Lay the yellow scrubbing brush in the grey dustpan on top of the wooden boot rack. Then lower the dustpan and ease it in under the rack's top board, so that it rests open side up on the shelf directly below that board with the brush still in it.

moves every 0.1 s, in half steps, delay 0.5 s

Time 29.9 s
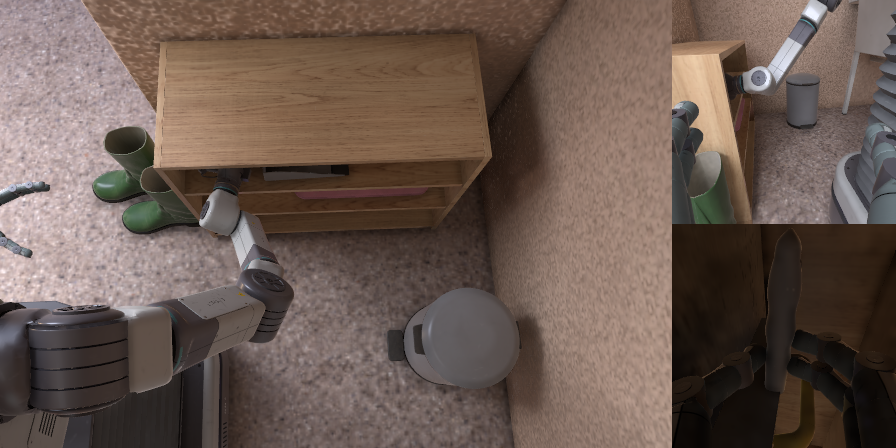C574 R445796393516517597495402518016t500478645i512513644m488509644e469722276 L338771328599507490490508401126t500575645i512426647m488426647e274733244

hold
R500498500498500502500t500527488i500483493m500487496
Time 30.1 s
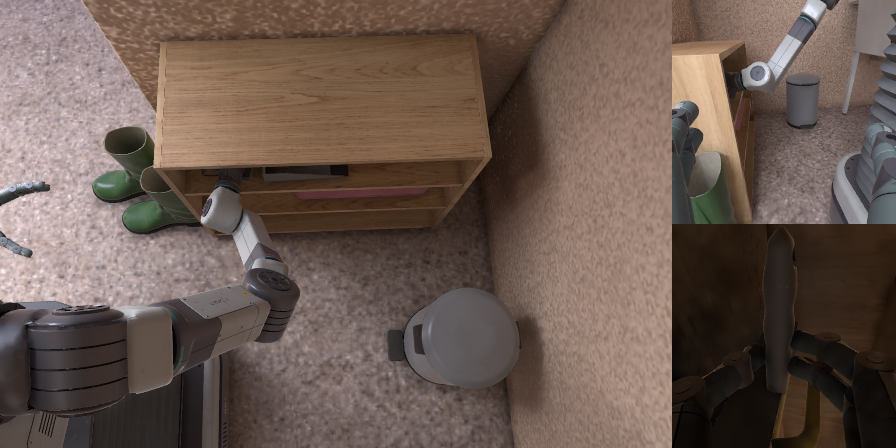C574 R445797393514523596499403523016t500477646i512512643m488509644e472721275 L338771328599507490489508401126t500575645i512426647m488426647e274733244

Rt500510497i500494498m500496499
Rt500499500i500501500m500501500
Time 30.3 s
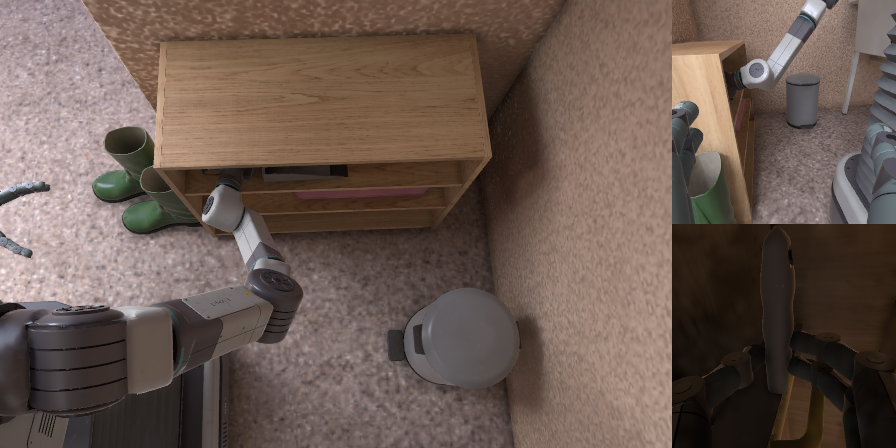C574 R445797393512526596501403526016t500477646i512512643m488509644e472720275 L338771328599507490489508401126t500575645i512426647m488426647e274733244

Rt500499500i500501500
Rt500498500i500501500m500501500
R500498498498500500500t500498500i500502500m500501500
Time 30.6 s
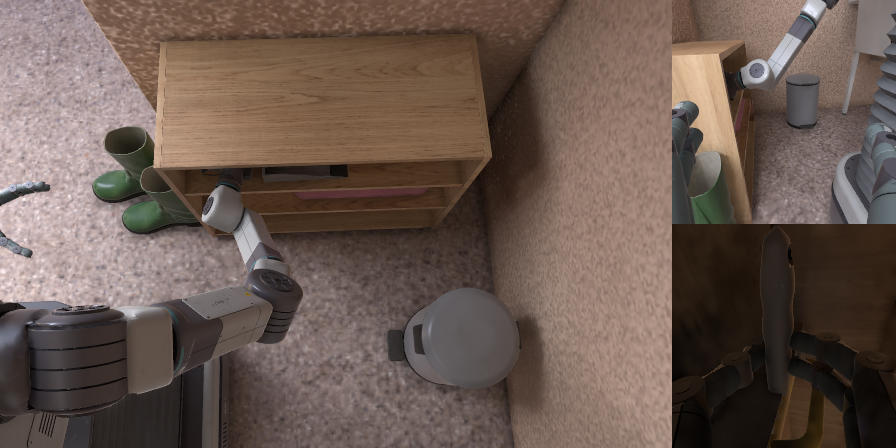C574 R445797393512525596501403525016t500477646i512512643m488509644e472720275 L338771328599507490489508401126t500575645i512426647m488426647e274733244

Rt500495499i500507500m500507500
Ri500511502m500514501
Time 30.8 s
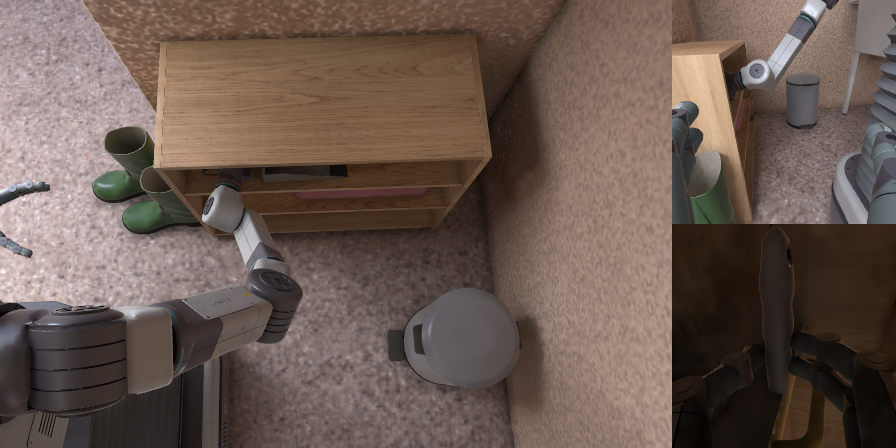C574 R445797393512525596502403525017t500477646i512512644m488510645e472720275 L338771328599507490489508401126t500575645i512426647m488426647e274733244

Rt500498500i500510502m500515501
Rt500501500m500509501
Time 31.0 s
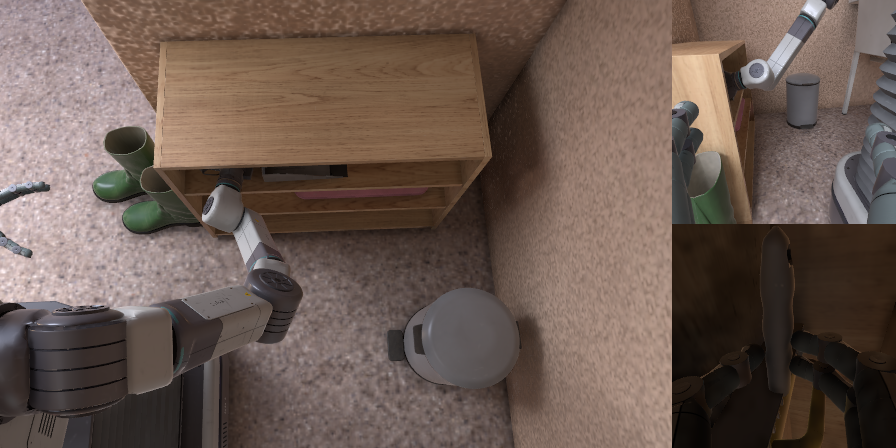C574 R445797393512526596502403526020t500475646i512514644m488511645e472720275 L338771328599507490489508401126t500575645i512426647m488426647e274733244

Rt500502500i500503501
R499494490
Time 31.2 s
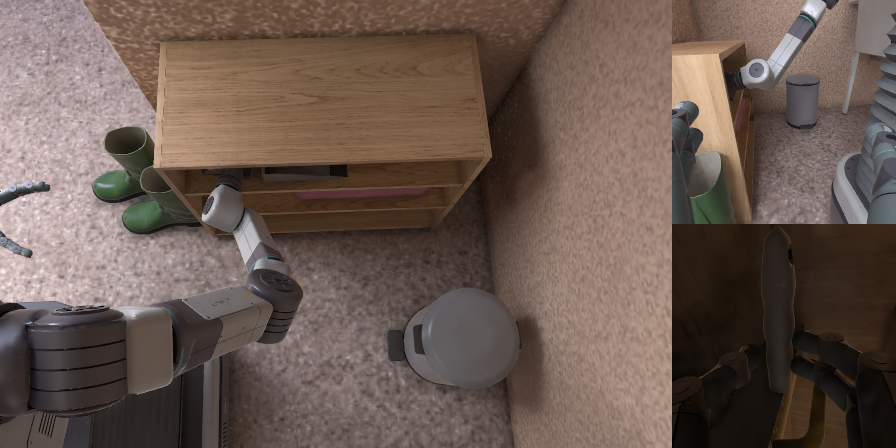C574 R445798393512526596502404526022t500474646i512515644m488512645e473720275 L338771328599507490489508401126t500575645i512426647m488426647e274733244

R498494480
R497490468502500498500
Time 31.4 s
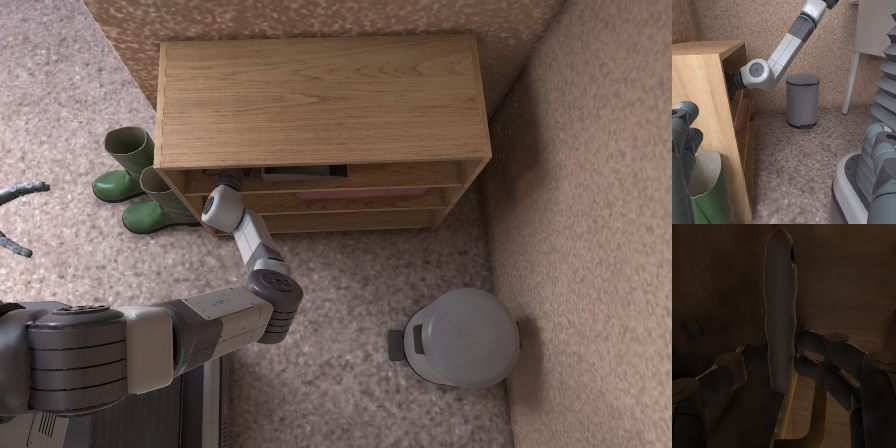C574 R445798393512527596502404527030t500471645i512520644m488518645e473720275 L338771328599507490489508401126t500575645i512426647m488426647e274733244

R496486458
R493482442
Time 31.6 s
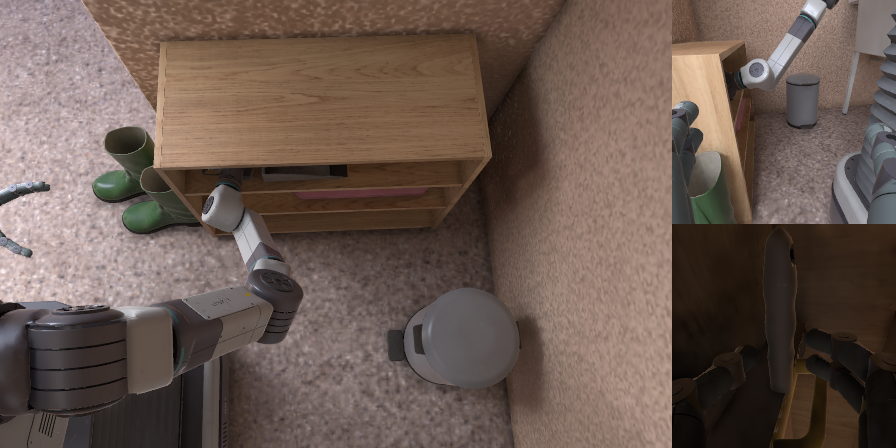C574 R445798393512527596502404527037t500471646i512525646m488526646e473720275 L338771328599507490490508401126t500575645i512426647m488426647e274733244

R494478430502502500500
R492476416502504500500
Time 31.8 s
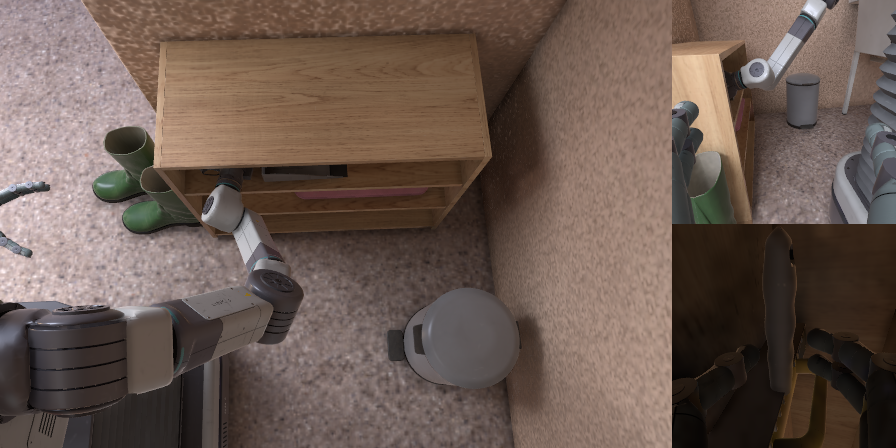C574 R444798392512527596502404527037t500472645i512526646m488527646e473720275 L338771328599507490490508401126t500575645i512426647m488426647e274733244

R492476408502506500500
R491476404502506500500
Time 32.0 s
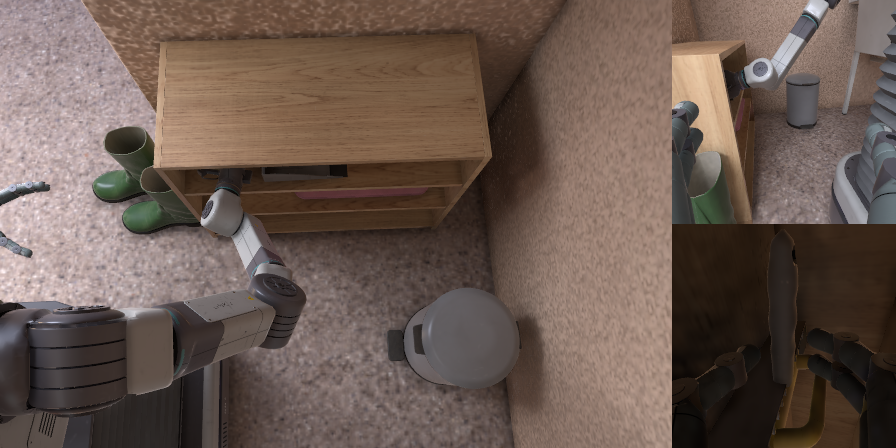C574 R444797389512526596501404526037t500472645i512526646m488527646e474720272 L338771328599507490489508401126t500575645i512426647m488426647e274733244

R491478402502506500500
R494480406500506498500e520484460
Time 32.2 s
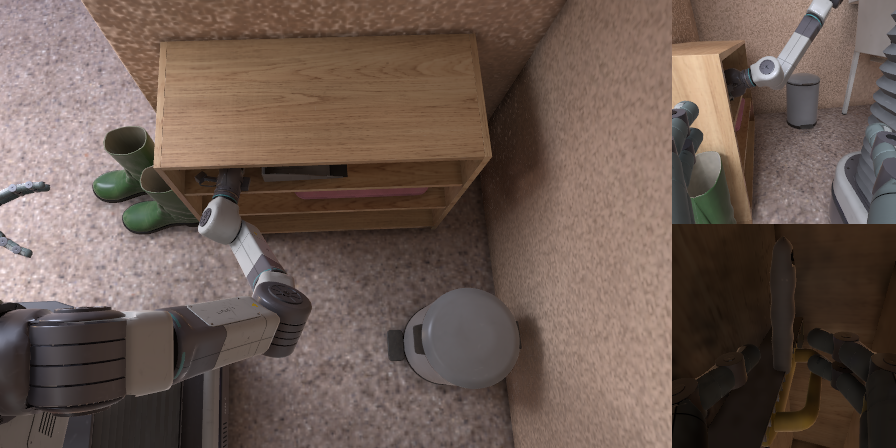C574 R443795383512526596501404526037t500472645i512526646m488527646e477719268 L338771328599507490489508401126t500575645i512426647m488426647e274733244

R492482412500506500500e517484466
R494484430502504500500
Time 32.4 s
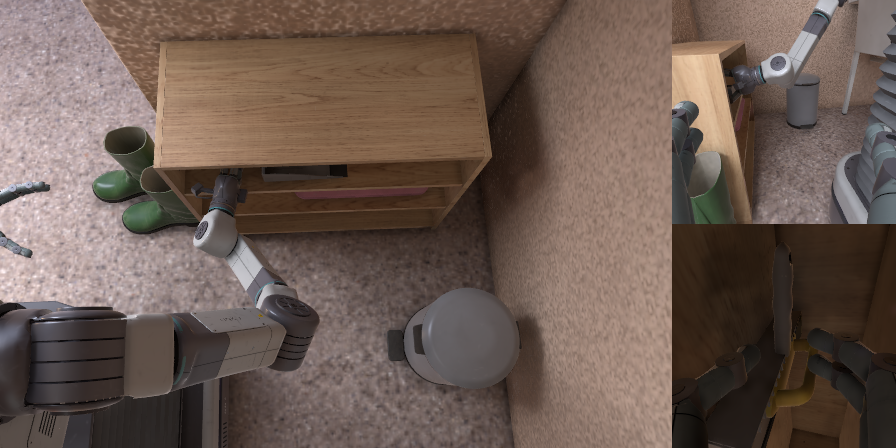C574 R443793374514526596501403526037t500472645i512526646m488527646e481718262 L338771328599507490489508401126t500575645i512426647m488426647e274733244

R495488446502504500500
R497492472
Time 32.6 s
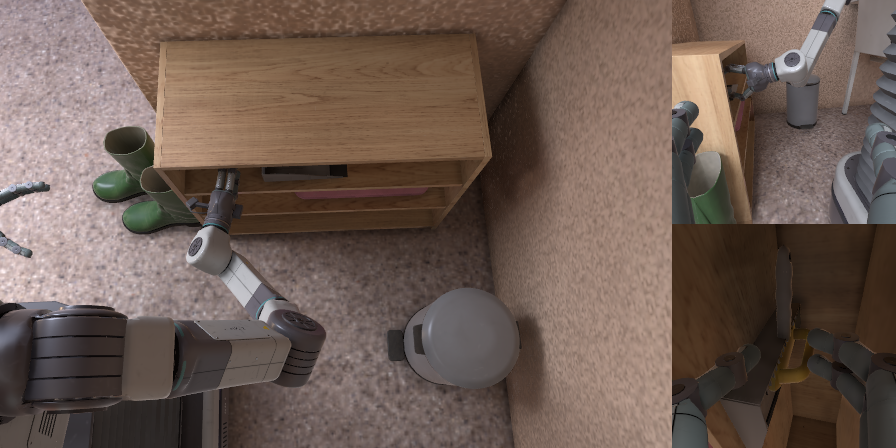C574 R441791364516526595502403526037t500472645i512526646m488527646e483716256 L338771328599507490489508401126t500575645i512426647m488426647e274733244

R499494490
R500496498
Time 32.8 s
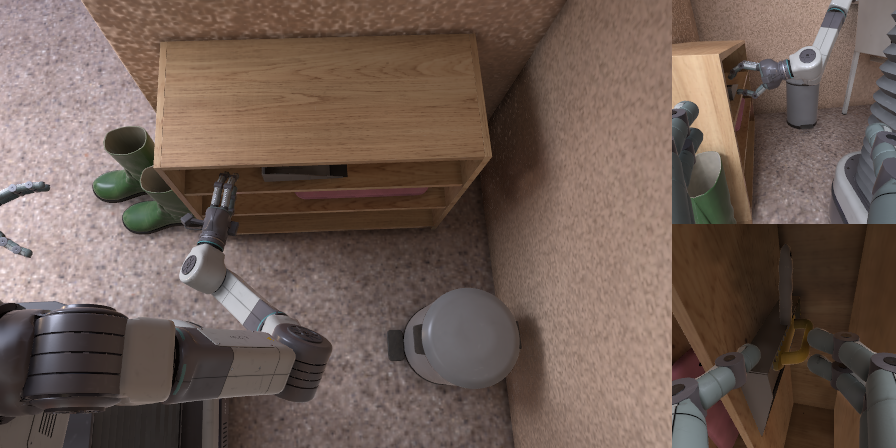C574 R441789354518526595502403526037t500472645i512526646m488527646e486714251 L338771328599507490489508401126t500575645i512426647m488426647e274733244

hold
hold
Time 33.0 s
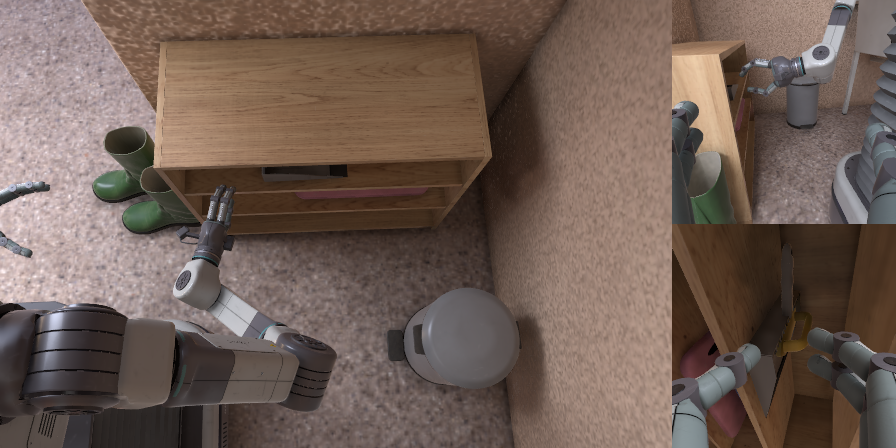C574 R440787345519526595503403526037t500472645i512526646m488527646e487713248 L338771328599507490489508401126t500575645i512426647m488426647e274733244

hold
hold
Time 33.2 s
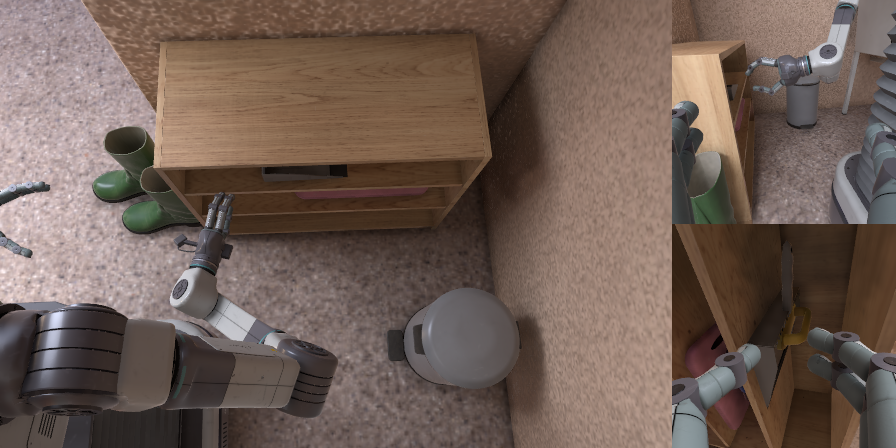C574 R439787342521526594503403525037t500472645i512526646m488527646e488712246 L338771328599507490489508401126t500575645i512426647m488426647e274733244

R498500500
hold
R500498498
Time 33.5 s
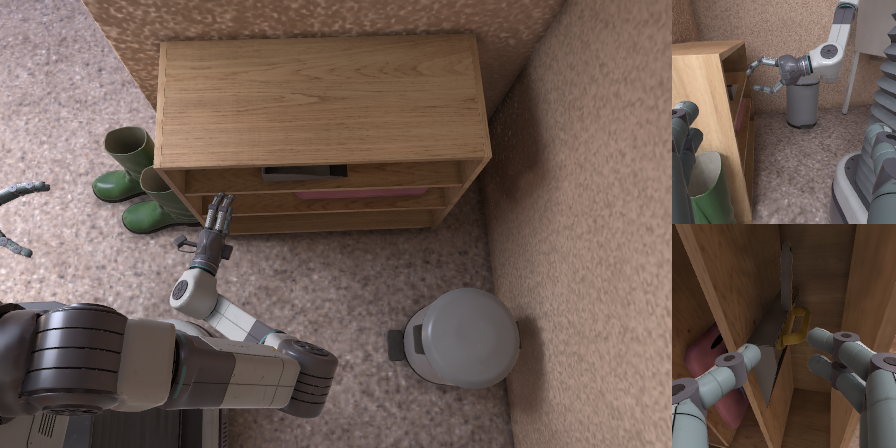C574 R439787342521525595503403525037t500472645i512526646m488527646e488712246 L338771328599507490489508401126t500575645i512426647m488426647e274733244

hold
hold
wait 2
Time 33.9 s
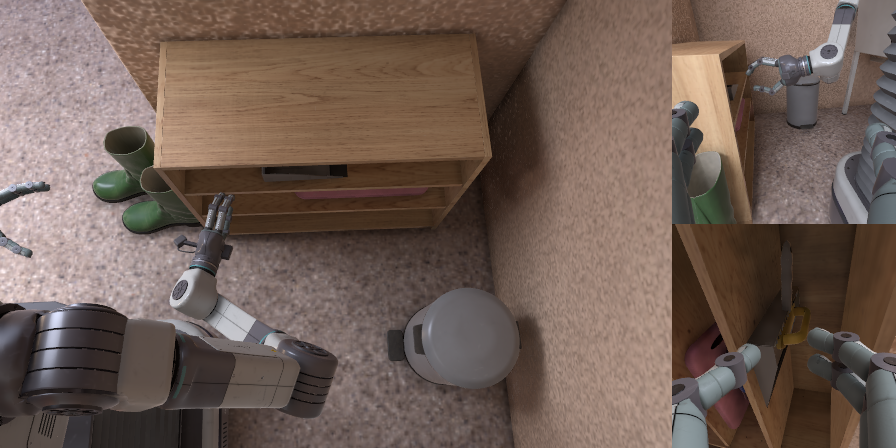C574 R439787342521525595503403525037t500472645i512526646m488527646e488712246 L338771328599507490489508401126t500575645i512426647m488426647e274733244

hold
hold
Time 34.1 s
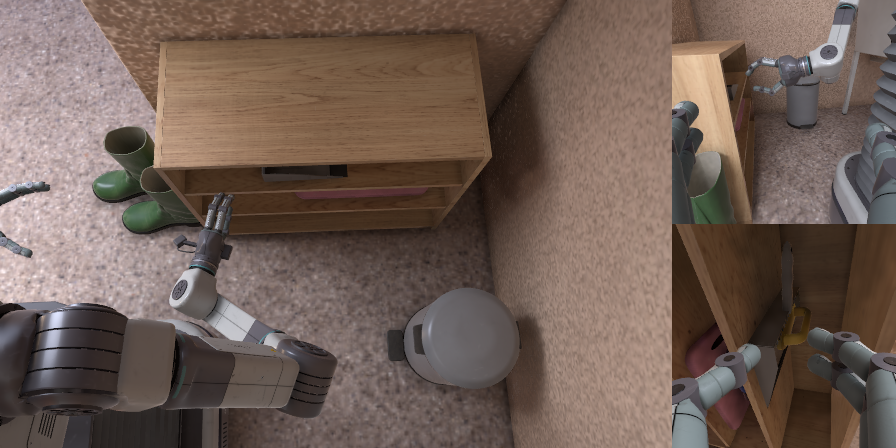C574 R439787342521525595503403525037t500472645i512526646m488527646e487712246 L338771328599507490490508401126t500575645i512426647m488426647e274733244

hold
hold
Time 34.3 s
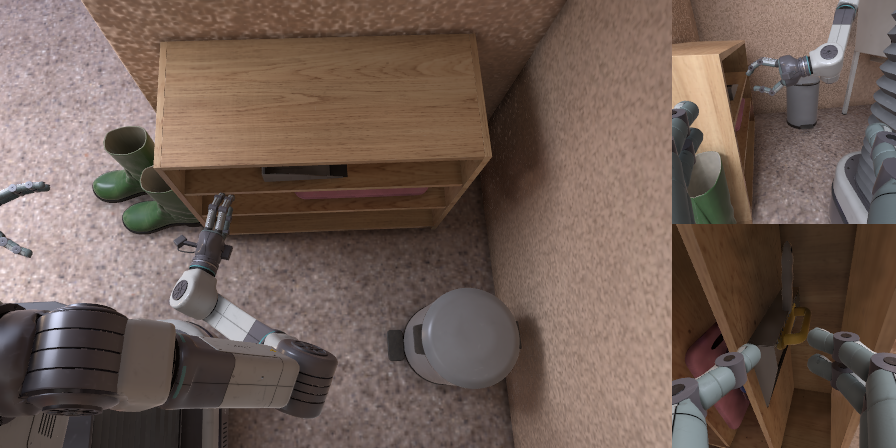C574 R439787342521525595503403525037t500472645i512526646m488527646e487712246 L338771328599507490490508401126t500575645i512426647m488426647e274733244

hold
hold
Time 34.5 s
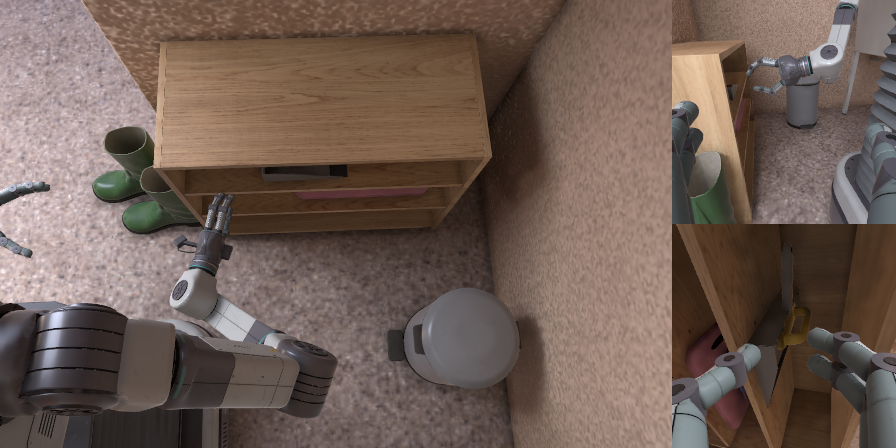C574 R439787342521525595503403525037t500472645i512526646m488527646e487712246 L338771328599507490489508401126t500575645i512426647m488426647e274733244

hold
hold
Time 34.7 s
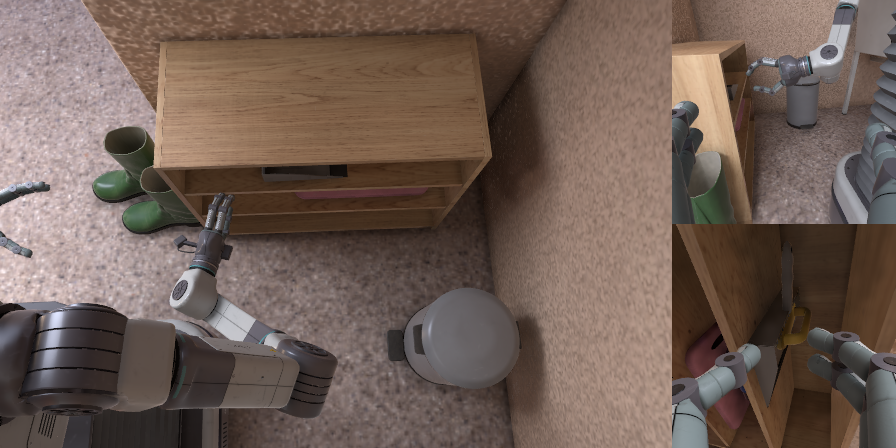C574 R439787342521525595503403525037t500472645i512526646m488527646e487712246 L338771328599507490489508401126t500575645i512426647m488426647e274733244

done
